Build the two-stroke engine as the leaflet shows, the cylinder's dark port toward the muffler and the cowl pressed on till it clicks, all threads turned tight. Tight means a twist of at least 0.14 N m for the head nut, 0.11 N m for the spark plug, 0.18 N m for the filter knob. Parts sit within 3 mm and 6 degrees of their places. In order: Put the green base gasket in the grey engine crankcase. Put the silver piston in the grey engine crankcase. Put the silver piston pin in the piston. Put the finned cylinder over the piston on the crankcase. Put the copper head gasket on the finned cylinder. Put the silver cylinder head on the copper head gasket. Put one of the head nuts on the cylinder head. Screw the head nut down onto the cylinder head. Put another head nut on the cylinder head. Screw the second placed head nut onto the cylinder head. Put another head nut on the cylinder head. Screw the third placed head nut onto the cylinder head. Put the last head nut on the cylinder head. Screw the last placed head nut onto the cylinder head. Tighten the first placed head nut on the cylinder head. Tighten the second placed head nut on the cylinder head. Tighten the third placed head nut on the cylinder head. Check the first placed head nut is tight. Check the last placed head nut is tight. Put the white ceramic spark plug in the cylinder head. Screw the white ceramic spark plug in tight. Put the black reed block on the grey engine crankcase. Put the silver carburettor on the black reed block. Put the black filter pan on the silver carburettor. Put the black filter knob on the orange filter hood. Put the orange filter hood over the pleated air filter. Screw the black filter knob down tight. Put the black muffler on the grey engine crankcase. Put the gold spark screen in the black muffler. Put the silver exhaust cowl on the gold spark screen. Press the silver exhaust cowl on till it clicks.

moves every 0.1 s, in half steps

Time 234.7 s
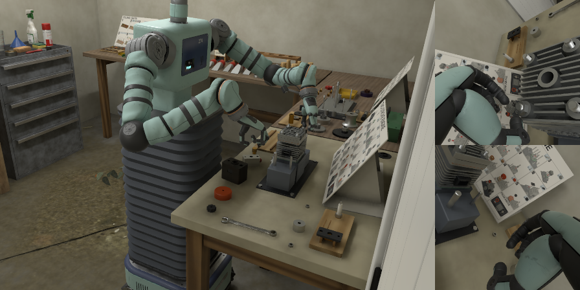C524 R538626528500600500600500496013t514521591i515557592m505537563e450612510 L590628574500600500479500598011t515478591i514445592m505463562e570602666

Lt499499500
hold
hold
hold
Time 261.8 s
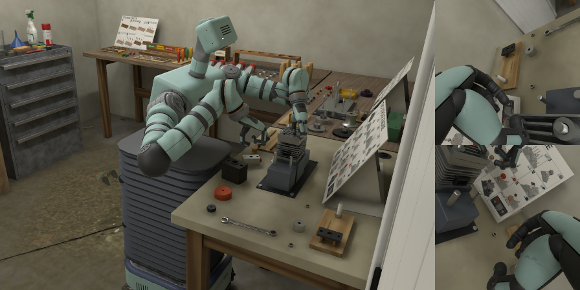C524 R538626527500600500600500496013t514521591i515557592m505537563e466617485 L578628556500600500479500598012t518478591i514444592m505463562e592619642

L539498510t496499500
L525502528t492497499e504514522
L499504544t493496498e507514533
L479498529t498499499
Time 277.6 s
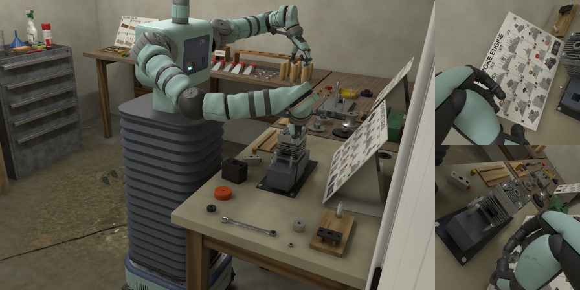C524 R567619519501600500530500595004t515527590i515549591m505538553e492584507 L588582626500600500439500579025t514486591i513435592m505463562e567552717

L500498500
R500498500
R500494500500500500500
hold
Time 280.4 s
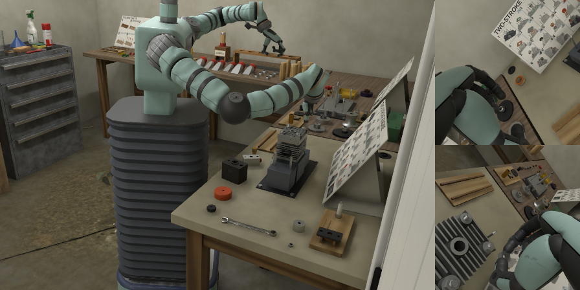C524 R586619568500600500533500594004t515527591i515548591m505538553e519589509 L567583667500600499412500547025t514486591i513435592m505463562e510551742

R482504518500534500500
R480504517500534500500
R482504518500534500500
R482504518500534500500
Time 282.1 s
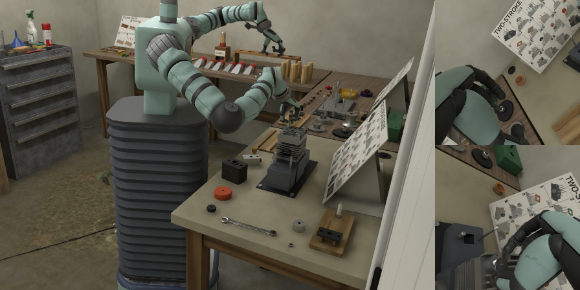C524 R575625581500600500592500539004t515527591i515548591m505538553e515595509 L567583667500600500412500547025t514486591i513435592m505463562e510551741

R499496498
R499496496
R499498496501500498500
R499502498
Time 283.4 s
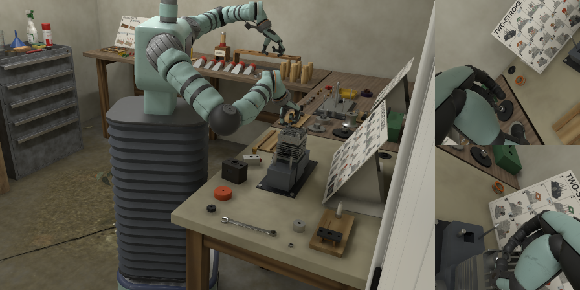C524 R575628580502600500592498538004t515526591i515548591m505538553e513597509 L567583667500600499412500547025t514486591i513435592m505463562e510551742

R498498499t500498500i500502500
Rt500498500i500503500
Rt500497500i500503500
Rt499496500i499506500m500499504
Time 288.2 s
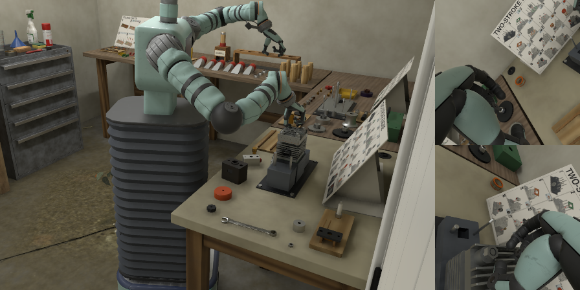C524 R578628577499600500592500538011t515523591i514556592m505536562e515595509 L567582665500600500412500547025t514486591i513435592m505463562e510551741

R483494541
R483494543
R468498522
R458498493t509503498e476510482
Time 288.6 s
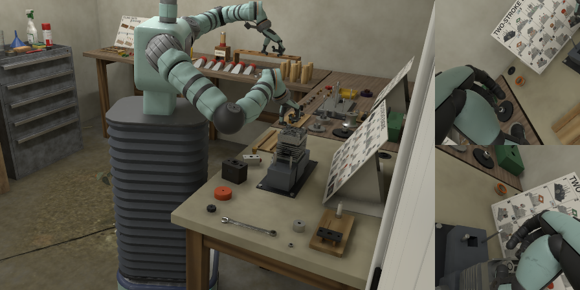C524 R574628583500600500592500538012t513522591i514556592m505536562e515596511 L566582666500600500412500547025t514486591i513435592m505463562e510551741

R478498477t503501499
R502498471t501500500
R508498467t499500500
R510498459
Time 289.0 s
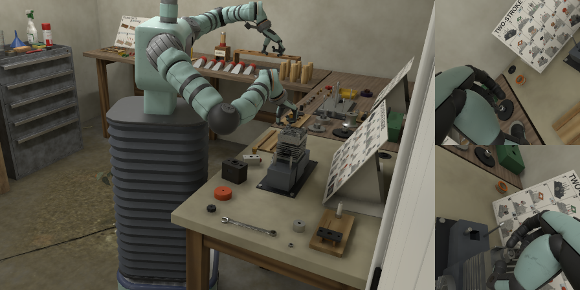C524 R572628579500600500592500539012t515523591i514559592m505536562e512596507 L567583668500600499412500547025t514486591i513435592m505463562e510551742

R525500478i500496499
R539500508
R522498525i500499500
R493496531
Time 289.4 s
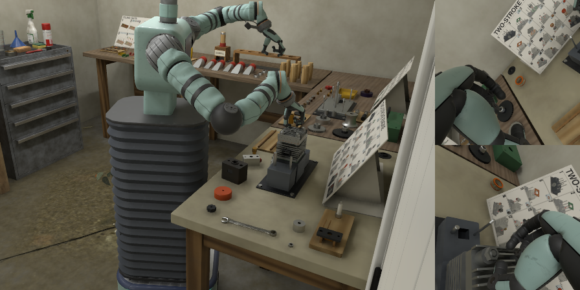C524 R578628578500600500592500538010t514523590i514556592m505536562e515596509 L567582666500600500412500547025t514486591i513435592m505463562e510551741

R487496536
R486496540
R479498527
R473498513t514503499
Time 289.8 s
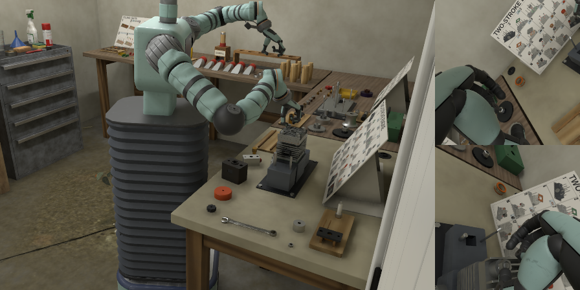C524 R575628583500600500592500538012t510522591i514556592m505536562e516597512 L566582665500600500412500547025t514486591i513435592m505463562e510551741

R484498504
Rt502501500
Rt499500500
Rt498499500
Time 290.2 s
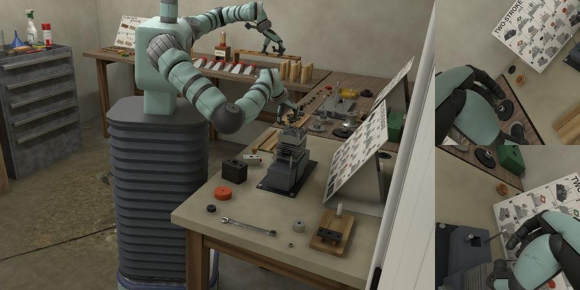C524 R573628584500600500592500538010t516524591i514556592m505536562e515597511 L567583667500600499412500547025t514486591i513435592m505463562e510551742

hold
hold
R485496495
R475496486
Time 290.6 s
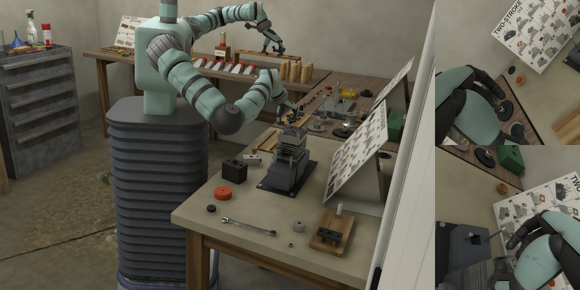C524 R572628583500600500592500538011t515523591i514556592m505536562e514597510 L567583667500600500412500547025t514486591i513435592m505463562e510551741

R490498478
R506498475
R511498466
R513502458i499500500
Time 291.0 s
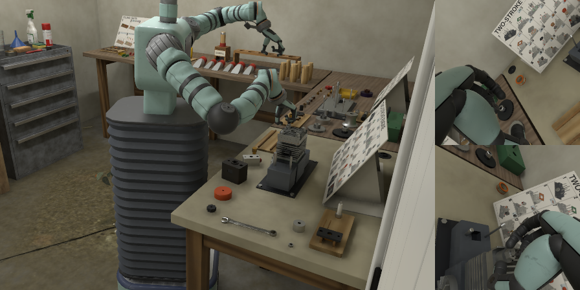C524 R571627580500600500592500539012t515523591i516558592m505536562e512596507 L566583668500600499412500547025t514486591i513435592m505463562e510551742

R533502468
R541502496i499496499
R521500519
R493496531
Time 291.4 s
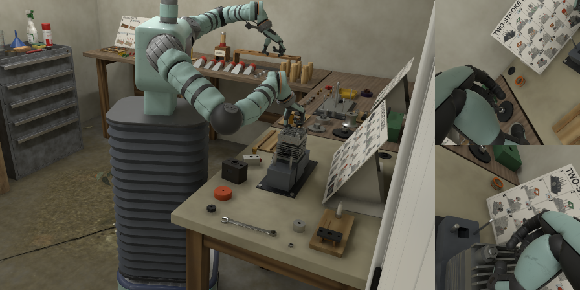C524 R578629578499600500592500538011t515523590i514556592m505536562e514596509 L567582665500600500412500547025t514486591i513435592m505463562e510551741

R484494539
R483494541
R471496518t506503499
R460500486t503503499
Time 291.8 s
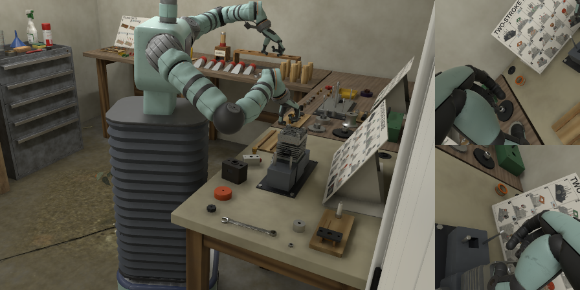C524 R574628584500600500592500538011t514522591i514556592m505536562e515597511 L566582667500600499412500547025t514486591i513435592m505463562e510551741

R476500470t500501500
R501498469
R508496467
R511498457
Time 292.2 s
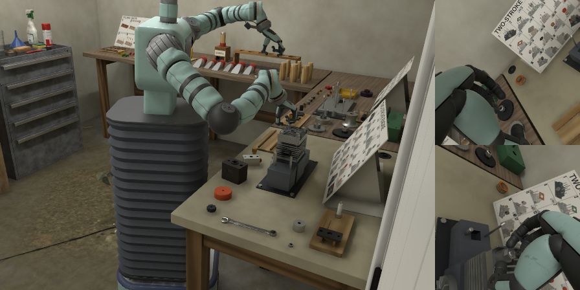C524 R572628579500600500592500539012t515523591i514560593m505536562e512596507 L567583668500600499412500547025t514486591i513435592m505463562e510551742

R526500477
R540500506i500496499
R522498523i500499500
R493496531
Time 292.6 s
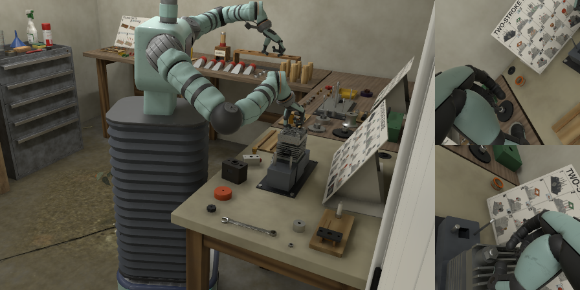C524 R578628578500600500592500538010t514523591i514555592m505536562e514595509 L567582666500600500412500547025t514486591i513435592m505463562e510551741

R486494538
R484496539
R469498518t508503498
R460500488t505503498
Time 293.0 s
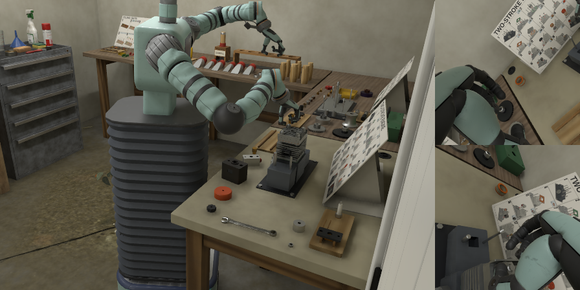C524 R573628583500600500592500538011t514522591i514555592m505536562e515597511 L566582666500600500412500547025t514486591i513435592m505463562e510551741

R477500474t501501499
R501498471
R509496465
R513498458
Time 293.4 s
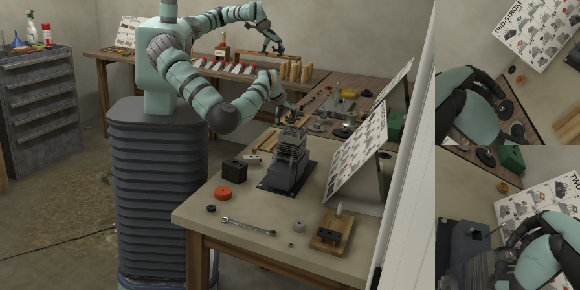C524 R571628580500600500592500539012t515523590i515560593m505536562e512596507 L567583668500600499412500547025t514486591i513435592m505463562e510551742

R530500471i499496498
R539500502i500496498
R520496523i500499499
R494496534
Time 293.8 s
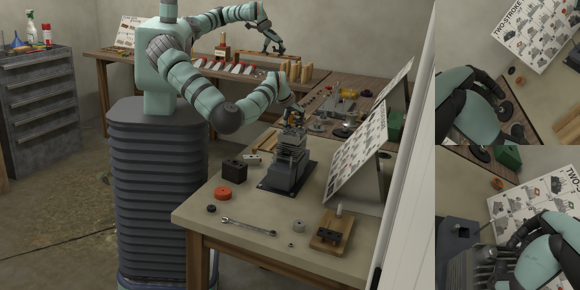C524 R578628578500600500593500538010t515523590i514555591m505536562e514595509 L567582666500600500412500547025t514486591i513435592m505463562e510551741

R486496540i500500501
R484496539
R469498520t508501500
R457500495t510502499
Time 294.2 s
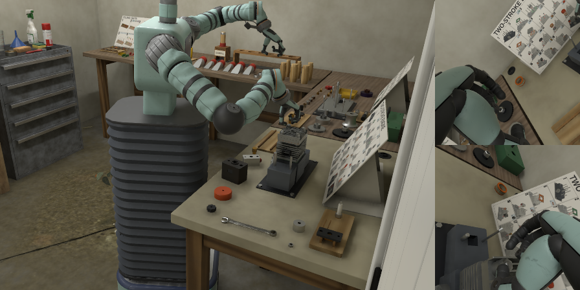C524 R573628583500600500592500538011t512523591i514556592m505536562e515596511 L566582666500600500412500547025t514486591i513435592m505463562e510551741

R477500478t503501500
R502496471t501500500
R508496467t499500500
R509498457
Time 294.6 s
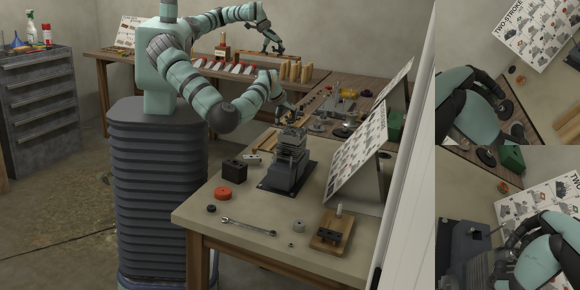C524 R571628580500600500592500539010t515523590i516556592m505536562e512595507 L566583668500600499412500547025t514486591i513435592m505463562e510551742

R519498464i498500499
R530500471
R525502474i496497498
Ri499498499
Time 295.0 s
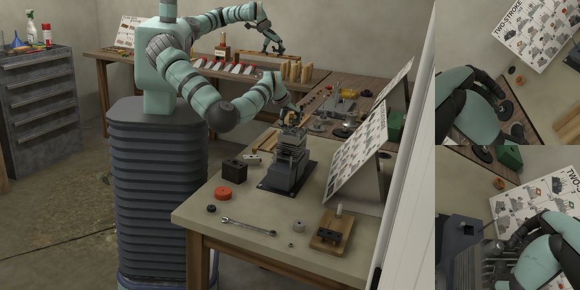C524 R575629576500600500592500538011t515523590i514556591m505536562e512595506 L567583666500600500412500547025t514486591i513435592m505463562e511552741

Ri500499500
hold
hold
hold
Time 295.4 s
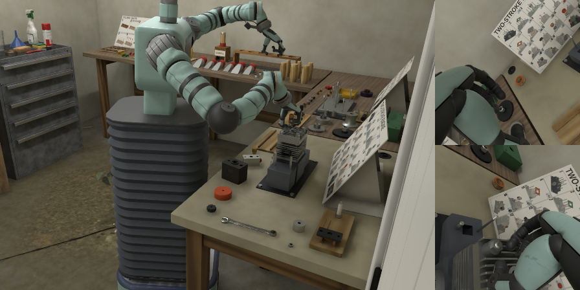C524 R575628577500600500592500538010t515523590i514556591m505536562e512595506 L566582667500600499412500547025t514486591i513435592m505463562e510551741

R501498498
R501498498
hold
hold
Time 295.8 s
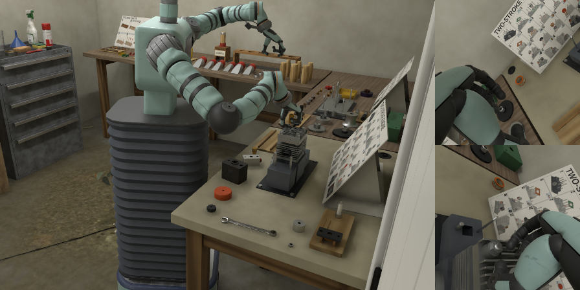C524 R575628577500600500592500538010t515523590i514555591m505536562e512595507 L567583666500600500412500547025t514486591i513435592m505463562e510551741

hold
R511498505
R524498511
R509498517e513510521
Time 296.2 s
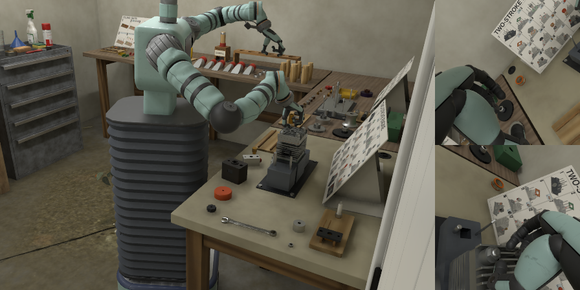C524 R578628578500600500593500538010t515523590i514555591m505536562e514595509 L567582667500600500412500547025t514486591i513435592m505463562e510551742

R490496524
R485496535
R485496541
R478498531
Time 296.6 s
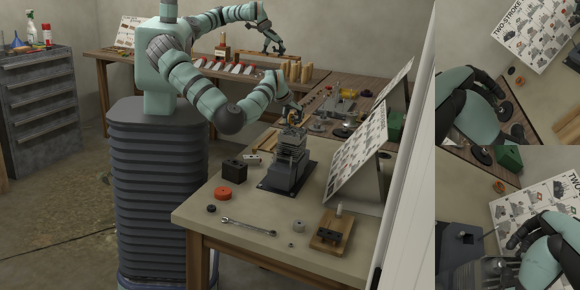C524 R577628582500600500592500538011t503522591i514555591m505536562e516596512 L567582665500600500412500547025t514486591i513435592m505463562e510551741

R470498516t513502499
R481498507t512502498
R494496500t504501499
Rt500499500
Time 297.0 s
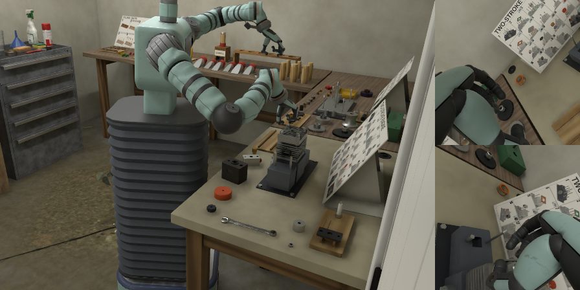C524 R573628585500600500592500538010t517524590i514555591m505536562e515597511 L567583668500600499412500547025t514486591i513435592m505463562e510551742

R498498493t498499501
R498496493t498498501i500502500
R495478484500506500500
R493464469500516500500
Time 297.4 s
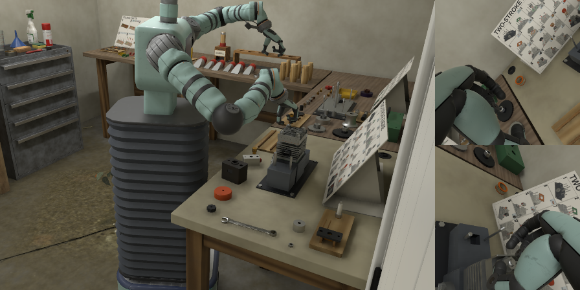C524 R573627582500600500593500536012t515522591i514557592m505536562e515596510 L567583666500600500412500547025t514486591i513435592m505463562e510551741

R493474448500524500500
R492490429500532500500
R491496420500536500500
R491498420500536500500
